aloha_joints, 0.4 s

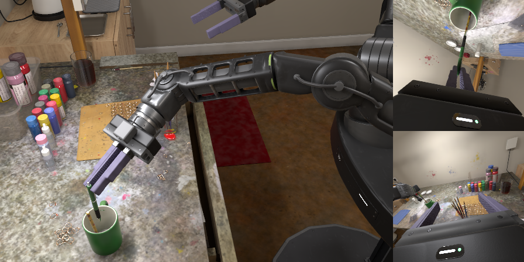R joints -44 -51 -68 122 -9 25 -60, 484 -442 337, 90 27 -34, 26 -96 -6, 110. L joints -45 79 -38 47 -50 61 104, 764 42 234, 66 62 -42, -71 71 -6, 10. Torso joints 530. Camera 612 540 783, -8 -76 -65, -99 11 -1
[-0.787, 1.381, -0.672, 0.829, -0.871, 1.056, 1.810, 0.09, -0.775, -0.893, -1.192, 2.128, -0.149, 0.431, -1.039, 1.00, 0.530]

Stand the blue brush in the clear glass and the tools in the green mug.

[-0.761, 1.478, -0.680, 0.815, -0.874, 1.021, 1.892, 0.00, -0.775, -0.893, -1.192, 2.128, -0.149, 0.431, -1.039, 1.00, 0.530]
